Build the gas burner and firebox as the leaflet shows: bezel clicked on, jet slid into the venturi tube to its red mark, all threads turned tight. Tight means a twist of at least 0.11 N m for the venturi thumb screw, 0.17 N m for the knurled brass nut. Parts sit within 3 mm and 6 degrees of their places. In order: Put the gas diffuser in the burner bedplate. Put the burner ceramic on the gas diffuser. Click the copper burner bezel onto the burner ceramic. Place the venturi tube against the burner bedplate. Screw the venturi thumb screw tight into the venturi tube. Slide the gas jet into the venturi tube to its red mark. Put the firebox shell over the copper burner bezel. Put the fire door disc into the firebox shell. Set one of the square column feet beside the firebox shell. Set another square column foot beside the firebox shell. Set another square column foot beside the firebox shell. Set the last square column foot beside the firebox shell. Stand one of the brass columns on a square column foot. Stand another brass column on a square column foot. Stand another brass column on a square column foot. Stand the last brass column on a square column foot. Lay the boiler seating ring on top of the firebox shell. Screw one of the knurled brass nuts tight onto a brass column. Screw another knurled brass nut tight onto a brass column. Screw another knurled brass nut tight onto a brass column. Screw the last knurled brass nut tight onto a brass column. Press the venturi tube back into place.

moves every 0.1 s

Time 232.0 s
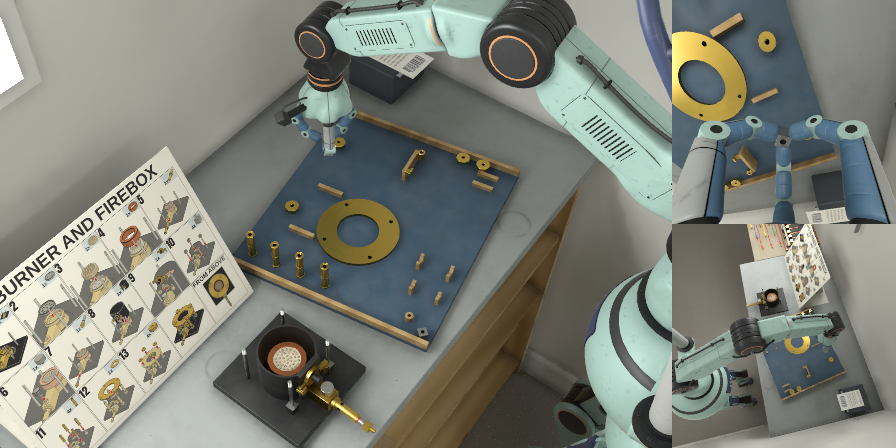C551 R494775519499600500485500599013t500485632i513507632m487507632e563684477

R488464455499492499500t500506497
R485476450500492499500
R484484446500491500500
R484491443499491500500
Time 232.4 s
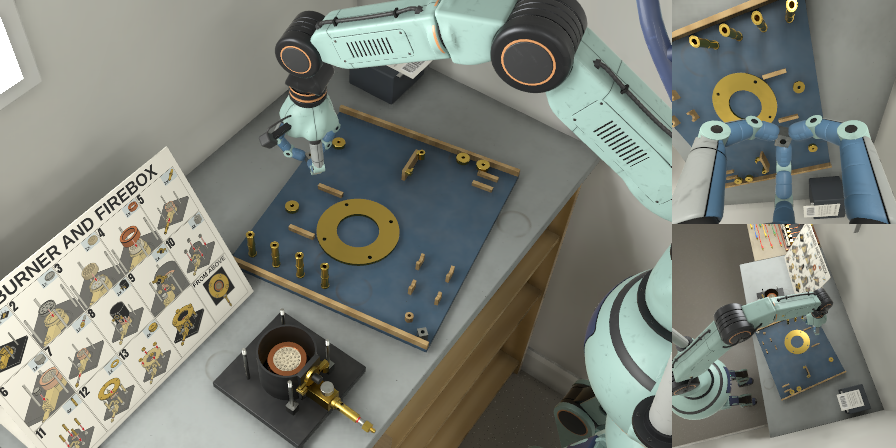C551 R488766496500600500471500596013t500486632i513507632m487507632e563675466

R483495442499491500500
R483499443499491500500
R483500443499491500500
R483500442499491500500
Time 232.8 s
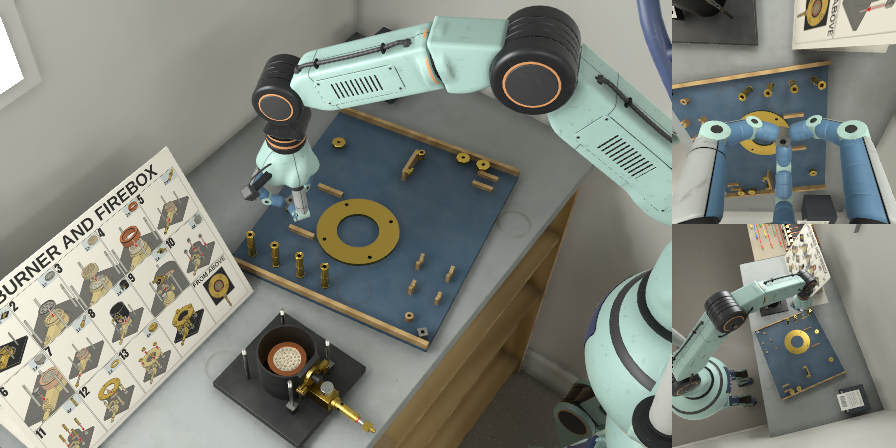C551 R480765470500600500458500591013t500486632i513507632m487507632e560673454

R483500443500491500500
R483500442500491500500
R484501442499492500500
R484502443499492500500
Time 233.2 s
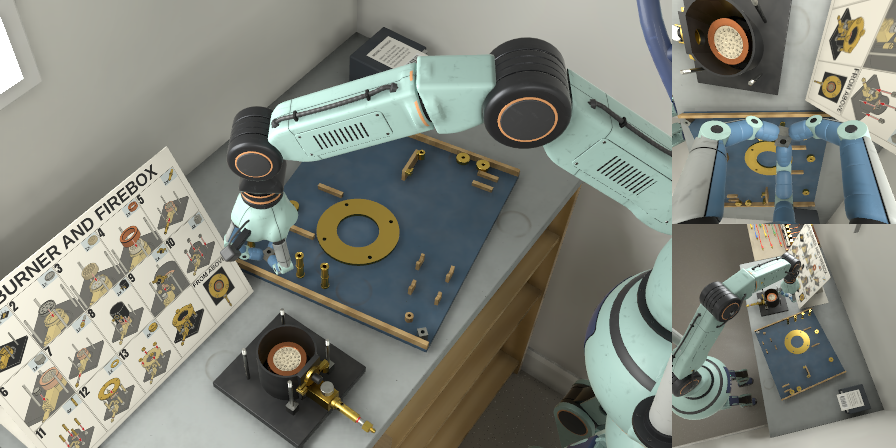C551 R473765445500600500447500585013t500486632i513507632m487507632e555676442

R484503443499492500500
R485505447499494500500
R486507453499496500500
R489510462
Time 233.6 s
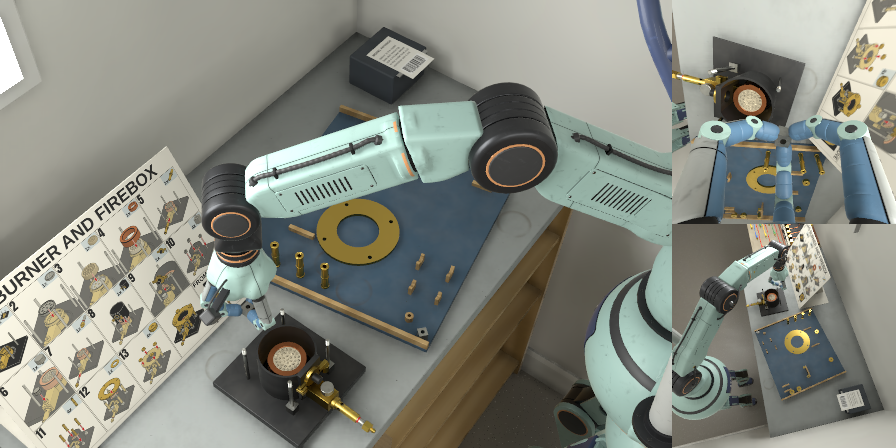C551 R466768422501600499440501580013t500486632i513507632m487507632e550683431

R492511472
R496511483500500501500
R498510492
R499506498
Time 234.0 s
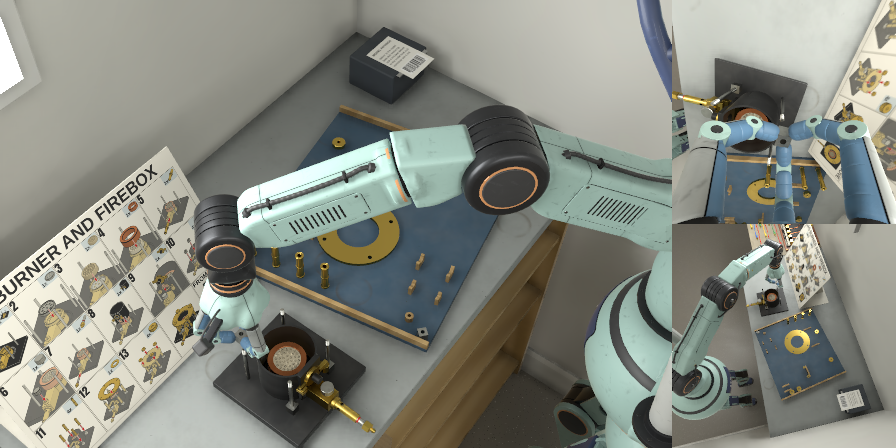C551 R465772416501600500440501580013t500486632i513507632m487507632e548688427

hold
R500500500
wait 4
R500501500
R501502499501499499500
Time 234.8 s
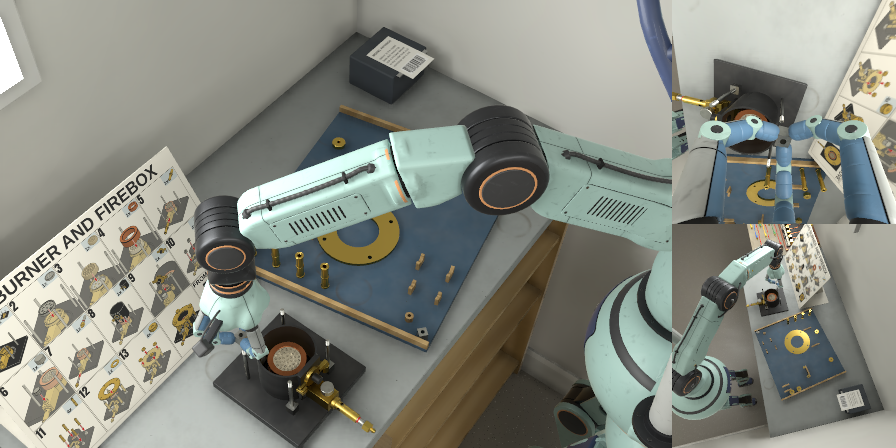C551 R464772416500600499440501580013t500486632i513507632m487507632e547688427

R501503499
R501504499501499499500
R501505500t500505497m508495494
R500505500
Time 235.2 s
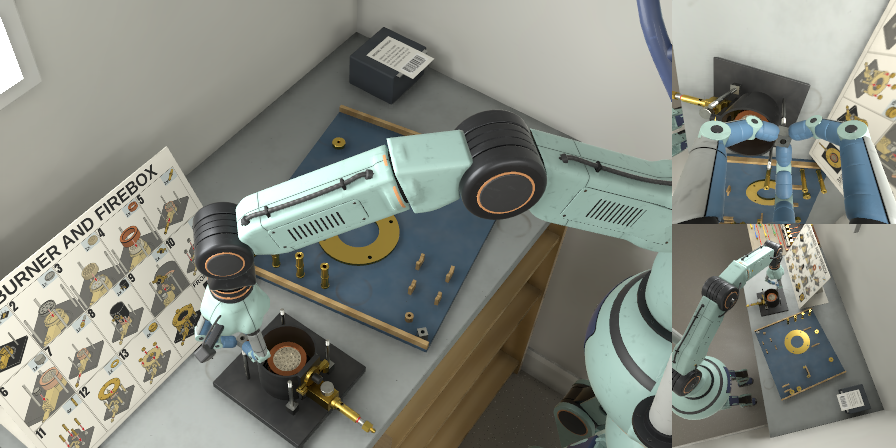C551 R465774415502600501439500579013t500486632i513507632m487507632e547689426

R500505500
R500505500
R500506500
R500506500
